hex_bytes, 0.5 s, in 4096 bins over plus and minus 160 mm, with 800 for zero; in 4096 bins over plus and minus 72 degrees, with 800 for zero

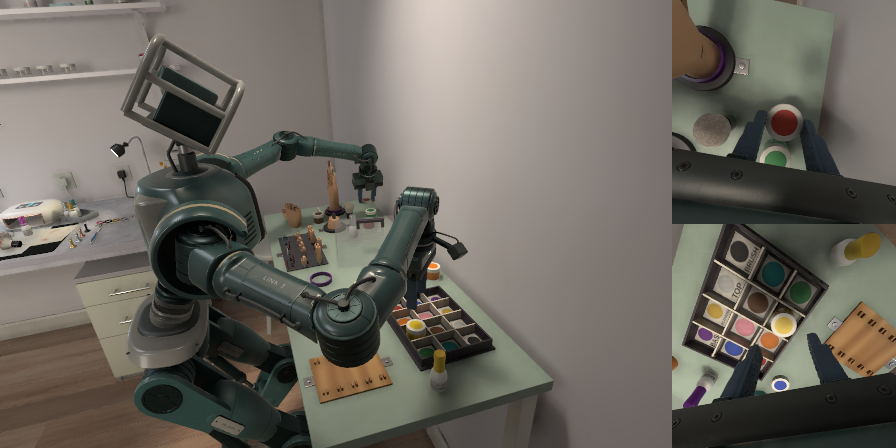R 136 476 665, -1 100 0, -48 0 -88, 54. L 83 531 1407, -5 94 34, 99 -1 17, 41. Base. Camera 596, -3 41 91, 100 7 0

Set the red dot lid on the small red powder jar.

80080080080080080083634F6F55C48C180F600ACA800800800
